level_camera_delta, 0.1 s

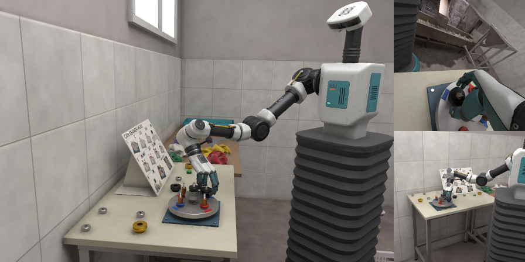R 47 450 1089, 0 100 0, 64 0 -77, 54, tips 15 12 124, 24 81 125, 7 82 126, -10 41 61, -21 39 56. Base. Camera 1379, 0 20 98, 100 -2 0

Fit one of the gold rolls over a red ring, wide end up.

R500497501500500500501t500500500i500500500m500500500r500500504l500501503
